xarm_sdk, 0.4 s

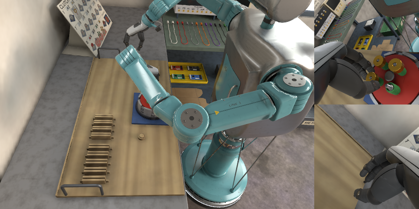R 536 -271 969, 0 0 -100, 100 0 0, 26, tips 15 26 125, 24 68 125, 6 67 125. L 468 19 960, 1 -2 -100, 60 80 -1, 15, tips 19 -31 124, 24 -63 125, 6 -60 125. Base. Camera 508 676 1552, -8 -69 -72, -100 4 8
right.set_servo_cartesian([536.1, -270.8, 969.5, 179.7, 0.2, 89.8])
right.set_gripper_position(228)
right.move_thumb(14.8, 26.4, 124.5)
right.move_index(23.6, 67.5, 124.9)
right.move_middle(6.4, 67.0, 125.3)
left.set_servo_cartesian([467.6, 19.2, 960.2, -179.5, 1.0, 143.4])
left.set_gripper_position(135)
left.move_thumb(19.4, -31.1, 124.0)
left.move_index(24.2, -62.5, 125.5)
left.move_middle(6.2, -60.1, 124.7)
base.move(0.0, 0.0, 0.0)

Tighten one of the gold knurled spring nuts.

right.set_servo_cartesian([535.9, -270.9, 969.6, 179.7, 0.2, 89.8])
right.set_gripper_position(232)
right.move_thumb(14.4, 26.7, 124.7)
right.move_index(23.8, 67.7, 124.9)
right.move_middle(6.5, 67.5, 125.4)
left.set_servo_cartesian([467.0, 19.3, 960.4, -179.7, 1.0, 143.3])
left.set_gripper_position(168)
left.move_thumb(19.4, -28.7, 124.4)
left.move_index(24.6, -65.0, 125.7)
left.move_middle(6.3, -62.4, 125.0)
base.move(0.0, -0.2, 0.0)
